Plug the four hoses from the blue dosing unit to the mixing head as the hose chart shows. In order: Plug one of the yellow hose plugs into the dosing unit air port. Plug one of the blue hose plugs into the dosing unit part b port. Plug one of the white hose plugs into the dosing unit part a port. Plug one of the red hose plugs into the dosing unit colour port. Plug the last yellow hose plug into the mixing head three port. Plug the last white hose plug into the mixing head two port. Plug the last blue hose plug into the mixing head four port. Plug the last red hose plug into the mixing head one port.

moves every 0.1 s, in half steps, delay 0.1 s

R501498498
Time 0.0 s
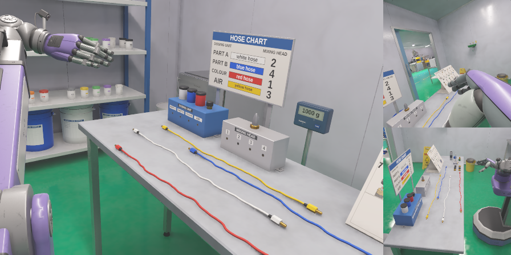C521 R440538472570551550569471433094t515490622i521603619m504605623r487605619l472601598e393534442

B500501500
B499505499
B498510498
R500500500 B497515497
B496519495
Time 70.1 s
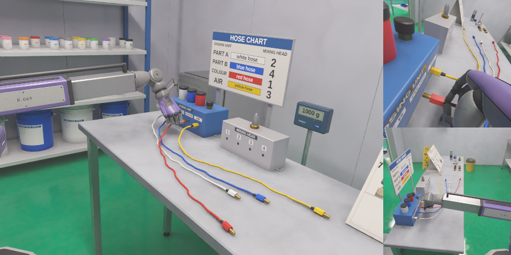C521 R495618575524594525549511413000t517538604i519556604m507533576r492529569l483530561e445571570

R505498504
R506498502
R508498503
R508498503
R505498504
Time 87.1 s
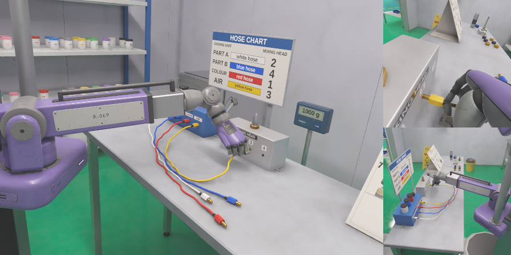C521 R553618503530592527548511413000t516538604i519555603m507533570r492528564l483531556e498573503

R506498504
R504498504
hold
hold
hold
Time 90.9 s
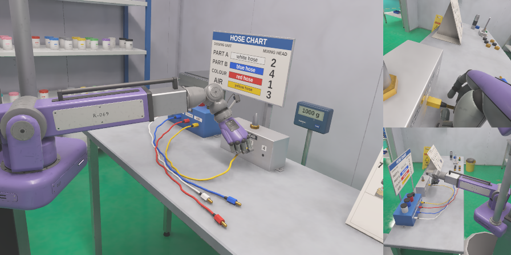C521 R554614504530592527548511413007t517529604i518566605m506536586r491531578l482533570e500571505

R467450466500522500500
R463470459500530500500r500500499
R462490455500536500500
R462498453500540500500
R462502455500540502500
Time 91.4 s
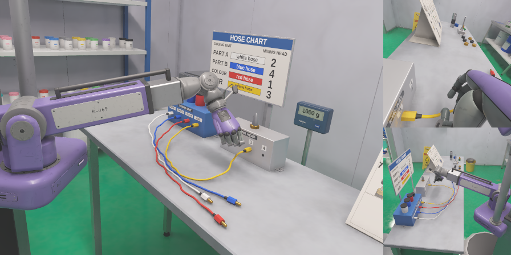C521 R546606494535591520526511404007t517529604i518566605m506536586r491531578l481532570e495563502

R462502455498540502500
R464504453498540502500
R464504455500538502500
R464504455500540502500
R462502453500540502500
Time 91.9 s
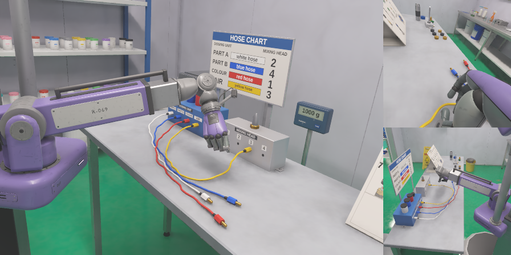C521 R537607483539592507491511401007t517529604i518566605m506536586r491531578l481532570e493564499

R464502453500540502500
R464502453500540502500
R464506453500538502500
R462508451500540502500
R460514447500540502500
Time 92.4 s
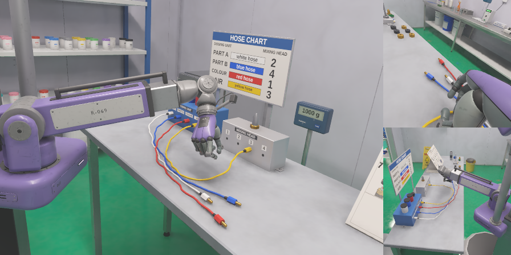C521 R528608470538592493457511410007t517529604i518566605m506536586r491531578l481532570e493564494

R455520443500540502500
R453528441500536502500
R455538441500532502500
R460540449500524502500
R469536458500516502500
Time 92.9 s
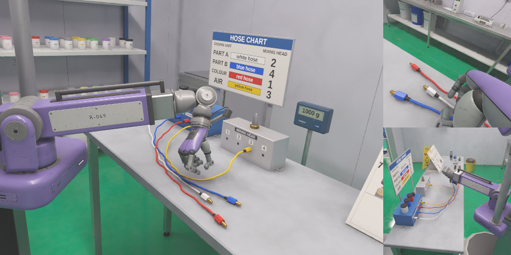C521 R516616455534593482431511428007t517529604i518566605m506536586r491531578l481532570e492570483

R480526473500510502500
hold
hold
R498498498
hold
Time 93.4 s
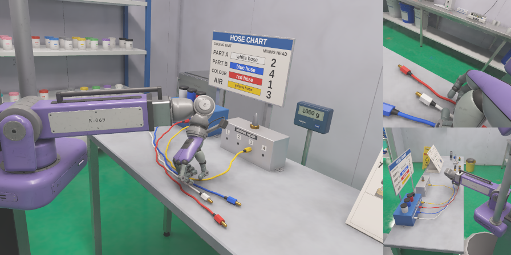C521 R513620451532593480427511433007t517529604i518566605m506536586r491531578l481532570e490574478

hold
hold
R509510491500498500500t500503500i500496499
R517520485t500502499i500498499l501500500
R519526482500498500500t501504498i501495498m500499497r500499496l501499498
R515524487t500501500i500498500m500500501r500500499l501500500
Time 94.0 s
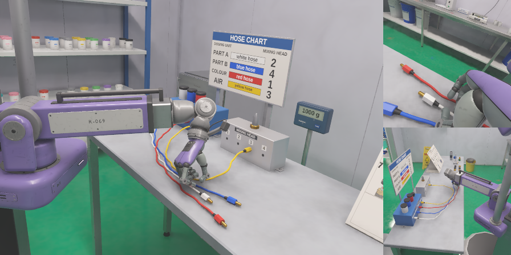C521 R514622450532593480427510432005t517531604i518564605m506536586r491531578l481532570e492576477

R507522491i500499500m500500501
R504518494t500502500i500497499m500500499r500500498l501500500
R502514494t500501500i500501500m500500501r500500501l500501501
R502512496
R500508496t500499501i500501501r500500501
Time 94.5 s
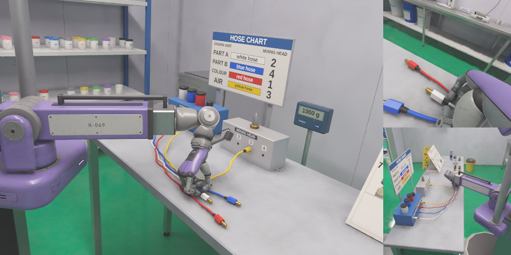C521 R517628447532593481428510432000t518534603i519561604m507536585r491531577l482532569e494580476

R500502498
Rt500501501i500500501
Rt500505500i500497500
Ri500496500
hold
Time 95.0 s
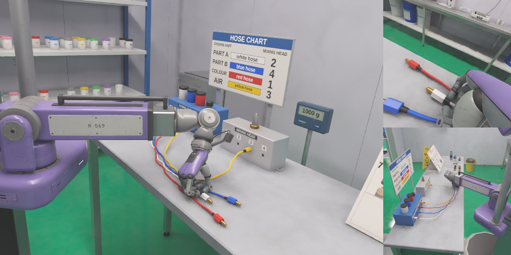C521 R517629447532593481428510432000t517534604i519561604m507536587r491531578l482533570e494581475

Rt500503500i501496500
Ri500500501
Rt500500499i500498499m500500499r500500499l501500500
Rt500504497i501495497m500499497r500499497l501499498
Rt500506496i501493496m500498496r500499496l502499496
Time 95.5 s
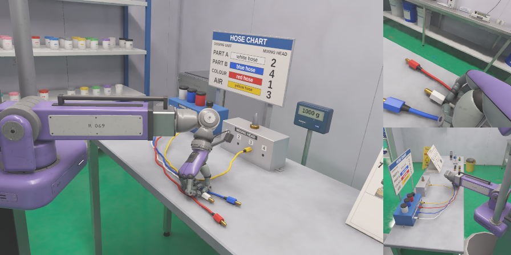C521 R517629447532593481428511432000t518537605i519558604m507536587r491531578l482533570e494581475

Rm500498496r500499496
Ri501493496m500498496r500499496l502499496
Rm500498496r500499496l501499496
Rt501506497m500498496r500499496
Rt501507497m500499496r500499496l501499496
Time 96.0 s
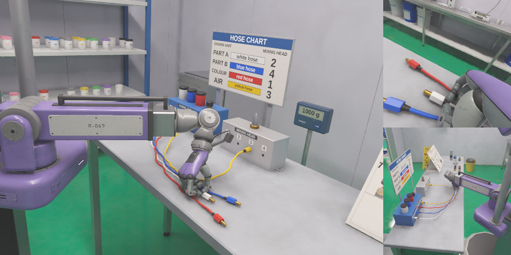C521 R517629447532593481428510432000t517538604i519556603m507533581r491530574l483531564e494581475

Rm500499496r500499496l501500496
Rm500499496r500499496
R498500498m500499496r500499496l500500498
Rm500499496r500500496l500500498
hold
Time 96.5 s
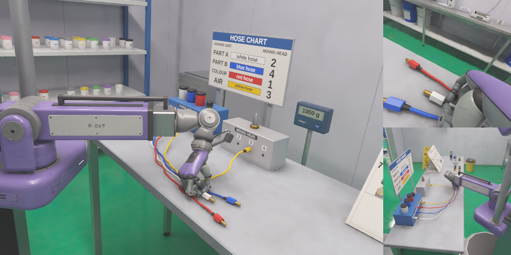C521 R517629447532593481428510432000t518538604i519556603m507531575r492528569l484530559e494581475

hold
R498490500500498500500m500501498r500500497
R500480502500496500500
R500470504500492500500
R500460506500490500500m500501498r500501497l500501500
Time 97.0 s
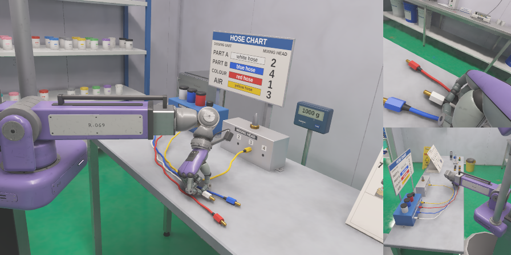C521 R517627447532593481429510431000t518538604i519556603m507532572r492528566l483530557e494580476

R501444512500484500500
R504436520500478500500
R509442533500470500500
R512456547502464500500
R515474557502462502500
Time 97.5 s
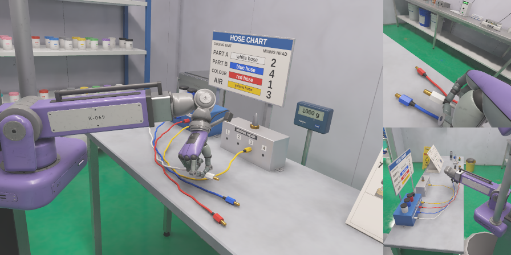C521 R518614452534593487441510420000t518538604i519556603m507533570r492529564l483531556e490569479

R515490559500462502500
R517498563500460502500
R515498563502460500500
R515498561502462500500
R515500561502462502500
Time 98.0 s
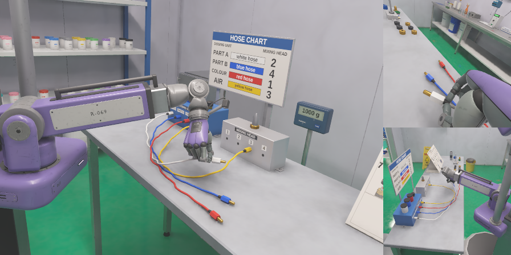C521 R523611469535594500472510404000t518538604i519556603m507533570r492529564l483531556e486566490

R517500563500460502500
R517500563500460502500
R515498563502460502500
R515498563502462502500
R517500561502462500500
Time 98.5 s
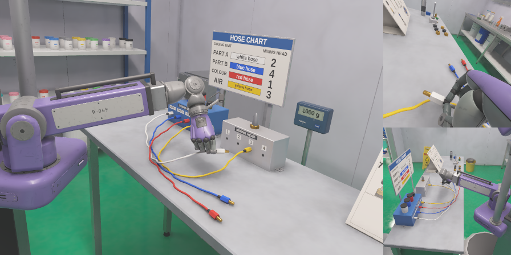C521 R527611486531594511507510401000t517538604i519556603m507533570r492529564l483531556e483566499

R517502561502460500500
R521504561500460502500
R525510558500462502500
R528518552500466500500
R527524542502472500500
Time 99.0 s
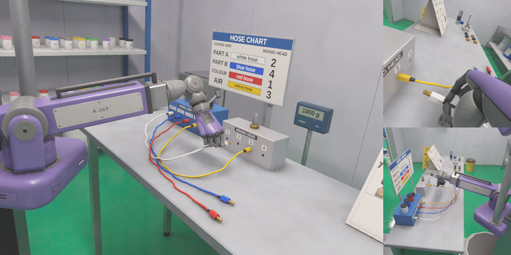C521 R533613503523595521541510409000t517538604i519556603m507533570r492529564l483531556e484567506

R525524532502480500500
R522522522500486500500
R513514511500492500500
hold
hold
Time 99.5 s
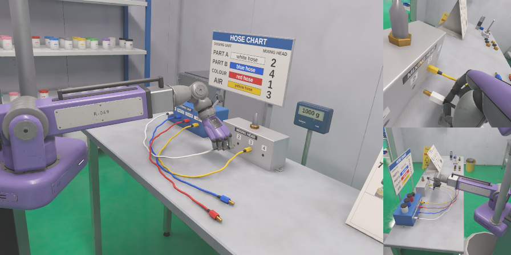C521 R539619512519595524556510417000t517538604i519556603m507533570r492529564l483531556e488572510

hold
hold
R504494502500498502500
R506492506498498502500
R509492507498498502500
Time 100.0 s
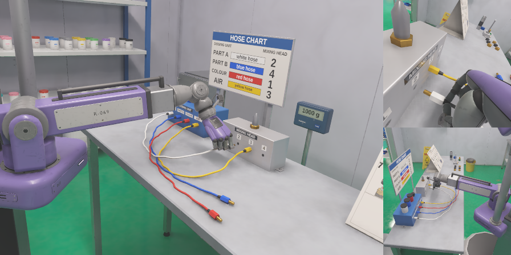C521 R539618512518595524556510418000t517538604i519556603m507533570r492529564l483531556e488571510

R509492507498498502500
R509494507498498502500
R508496505
R508498505
R506498504
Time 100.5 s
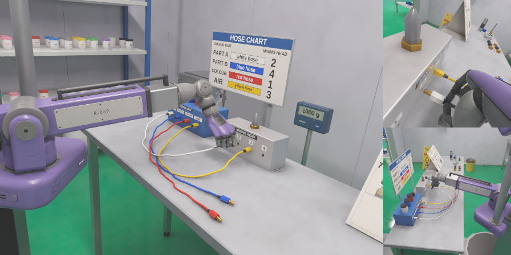C521 R542617514516596523557510418000t517538604i519556603m507533570r492529564l483531556e492570512

R506498504
R506498504
R506498506
R508498505
hold
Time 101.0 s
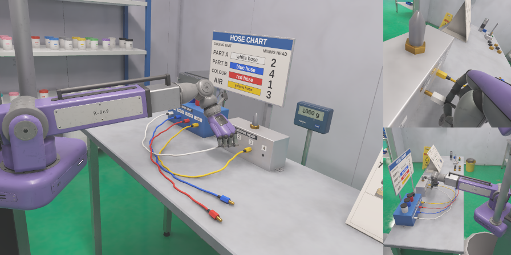C521 R543617515516596523557510418000t516538604i519556603m507533570r492529564l483531556e493570513

R506500504
hold
hold
hold
R498500500
R492500495
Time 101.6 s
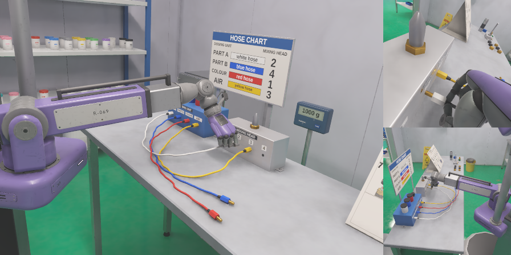C521 R543617515516596523557510418000t516538604i519556603m507533570r492529564l483531556e494570514

R485498489
R481498483
R479498482
R481498483
R487498489
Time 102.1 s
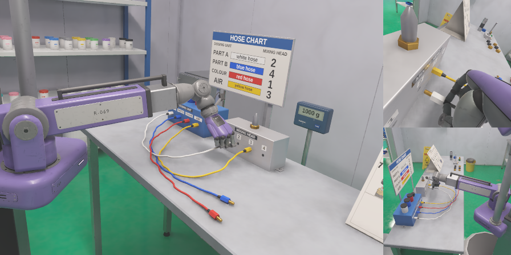C521 R540617513516596523557510418000t517538604i519556603m507533570r492529564l483531556e490570511

hold
hold
hold
R504498504
R511498507500498500500
R513500509500496500500
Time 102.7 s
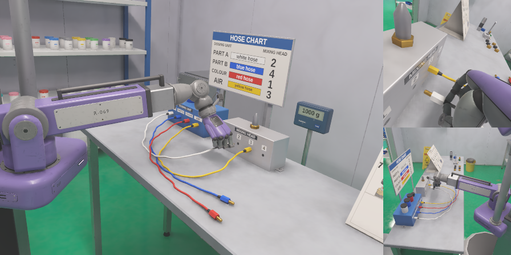C521 R538617512516596523557510418000t517538604i519556603m507533570r492529564l483531556e489570510

R511500507
R511498507502498498500
R509498507
R508498505
R506498504
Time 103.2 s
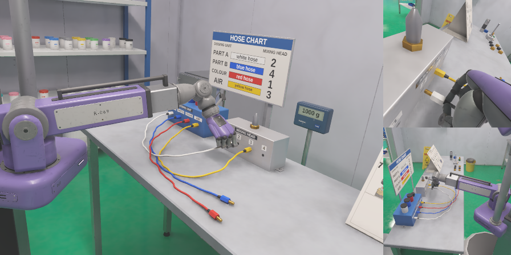C521 R542617514516596524559510420000t517538604i519556603m507533570r492529564l483531556e491570512

R506496504
R506498506
R506498506
R509498507
hold
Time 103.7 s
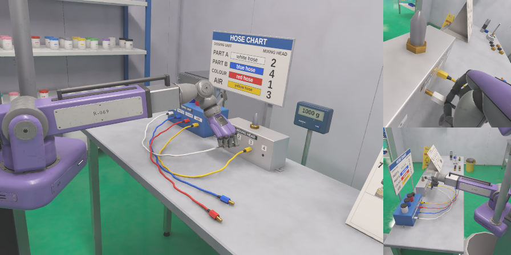C521 R543617515516596524559510420000t516538604i519556603m507533570r492529564l483531556e493570513

hold
R506500506
hold
hold
hold
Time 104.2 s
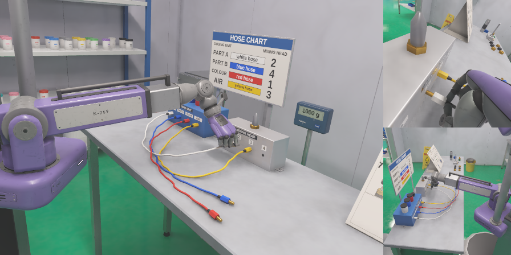C521 R543617515517596524558510419000t516538604i519557604m507533570r492529564l483531556e493570513

R500500500
R492500495
R487498489
R483498485t501506497i501494497
R479498484
R481498483
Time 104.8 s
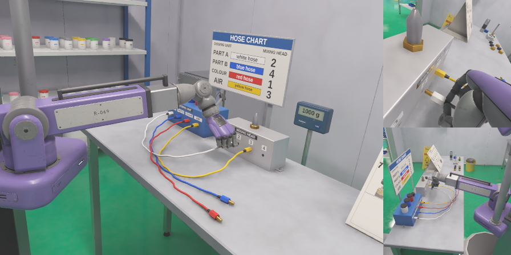C521 R541617514517596524559510420000t517538604i519556603m507533570r492529564l483531556e491570511

R487498489
hold
R498498498
hold
Ri501494496
R502498500t501507496
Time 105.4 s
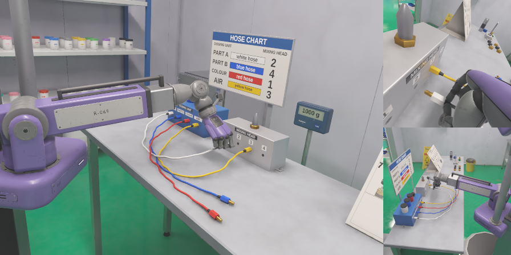C521 R539617512516596524559510420000t517538604i519556604m507533570r492529564l483531556e488570509

R506500504
R510500505502498500500
R512500505502496498500
R512500505
R510500505
